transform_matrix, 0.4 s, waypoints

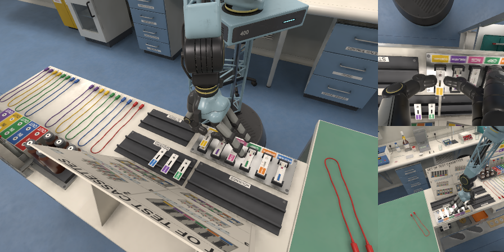R 448 -338 36, 5 4 -100, 79 60 7, 12, tips 0 -20 158, 30 114 166, 0 15 160, -30 116 164. Camera 818 -538 565, -62 22 -75, 40 92 -5
matrix: -0.605 0.794 0.055 0.448 0.796 0.604 0.039 -0.338 -0.002 0.067 -0.998 0.036; gripper: 0.012; thumb: 0.000 -0.020 0.158; index: 0.030 0.114 0.166; middle: 0.000 0.015 0.160; ring: -0.030 0.116 0.164

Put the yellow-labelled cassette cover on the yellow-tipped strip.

matrix: -0.605 0.794 0.055 0.448 0.796 0.604 0.039 -0.337 -0.002 0.067 -0.998 0.025; gripper: 0.009; thumb: 0.000 -0.019 0.157; index: 0.030 0.120 0.161; middle: 0.000 0.014 0.159
